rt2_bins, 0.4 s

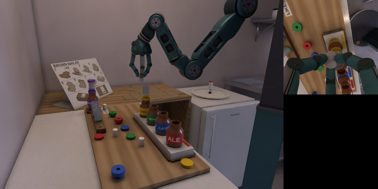R 397 301 1157, 1 0 -100, -96 -28 0, 15, tips 0 -16 152, 14 8 152, -13 8 153. Base. Camera -162 963 1314, 62 -73 -28, -77 -64 0

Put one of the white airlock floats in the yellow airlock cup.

0 105 134 123 128 128 143 255 128 127 129 130 129 129 126 128 129 128 128 128
